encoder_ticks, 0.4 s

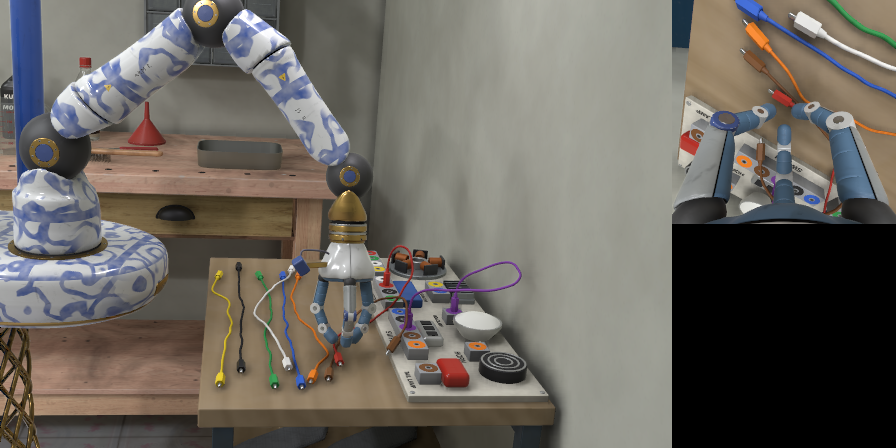R joints -6 43 -10 99 -9 36 -98, 559 -61 40, 6 -21 -98, -24 95 -21, 21, tips 0 -19 147, 16 9 147, -16 10 146. Torso joints 530. Base. Camera 665 -1264 562, -10 96 -27, 99 13 6
1975,2534,1933,3172,1949,2455,931,21,0,-19,147,16,9,147,-16,10,146,530,0,0,2048

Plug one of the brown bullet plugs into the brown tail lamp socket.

1946,2537,1906,3169,1960,2449,1002,22,0,-19,147,16,10,147,-16,10,147,530,0,0,2048
